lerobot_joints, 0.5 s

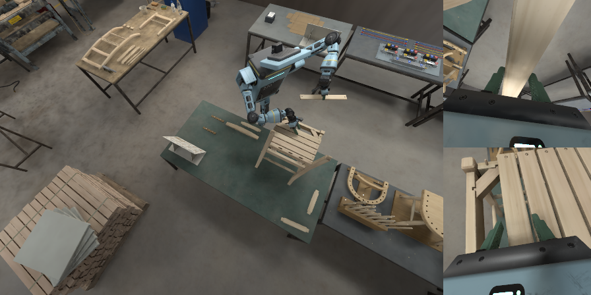R joints 77 22 -73 97 37 -71 -142, 571 -19 1037, 64 26 -72, 52 -84 15, 61. L joints -21 144 24 120 102 -63 116, 419 339 1135, 20 33 -92, -86 51 0, 51. Torso joints 513. Base. Camera 950 -927 2402, -38 15 -91, 46 88 -5
{"right_j1.pos": 76.8, "right_j2.pos": 22.0, "right_j3.pos": -73.3, "right_j4.pos": 97.1, "right_j5.pos": 37.4, "right_j6.pos": -70.7, "right_j7.pos": -141.7, "right_grip.pos": 56, "left_j1.pos": -20.6, "left_j2.pos": 144.5, "left_j3.pos": 23.9, "left_j4.pos": 119.5, "left_j5.pos": 101.7, "left_j6.pos": -63.5, "left_j7.pos": 115.9, "left_grip.pos": 47, "t1.pos": 512.6, "forward.pos": 0.0, "left.pos": 0.0, "turn_left.pos": 0.0}

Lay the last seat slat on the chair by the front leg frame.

{"right_j1.pos": 78.2, "right_j2.pos": 22.1, "right_j3.pos": -72.6, "right_j4.pos": 97.9, "right_j5.pos": 39.0, "right_j6.pos": -72.1, "right_j7.pos": -141.9, "right_grip.pos": 55, "left_j1.pos": -20.5, "left_j2.pos": 144.5, "left_j3.pos": 23.9, "left_j4.pos": 119.5, "left_j5.pos": 101.7, "left_j6.pos": -63.5, "left_j7.pos": 115.9, "left_grip.pos": 38, "t1.pos": 512.6, "forward.pos": 0.0, "left.pos": 0.0, "turn_left.pos": 0.0}
